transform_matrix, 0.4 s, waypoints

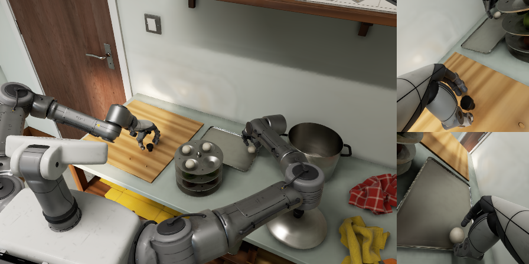R 772 -343 857, 16 -12 -98, 59 80 0, 25, tips 14 22 134, 16 79 135, 7 47 80, -11 44 71. L 660 94 869, 0 0 -100, -86 51 0, 46, tips 13 -20 134, 26 -81 136, 7 -82 135, -11 -43 72. Base. Camera -237 -385 1768, 74 21 -64, 27 -96 -1
right matrix: -0.787 0.595 0.163 0.772 0.583 0.804 -0.119 -0.343 -0.202 0.002 -0.979 0.857; gripper: 0.025; thumb: 0.014 0.022 0.134; index: 0.016 0.079 0.135; middle: 0.007 0.047 0.080; ring: -0.011 0.044 0.071
left matrix: -0.512 -0.859 -0.002 0.660 -0.859 0.512 0.002 0.094 0.000 0.002 -1.000 0.869; gripper: 0.046; thumb: 0.013 -0.020 0.134; index: 0.026 -0.081 0.136; middle: 0.007 -0.082 0.135; ring: -0.011 -0.043 0.072
base: 0.000 0.000 0.000

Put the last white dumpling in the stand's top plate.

right matrix: -0.787 0.594 0.164 0.772 0.582 0.804 -0.119 -0.343 -0.203 0.002 -0.979 0.851; gripper: 0.017; thumb: 0.015 0.028 0.134; index: 0.017 0.073 0.135; middle: 0.007 0.047 0.079
left matrix: -0.512 -0.859 -0.004 0.659 -0.859 0.512 -0.012 0.094 0.012 -0.002 -1.000 0.860; gripper: 0.045
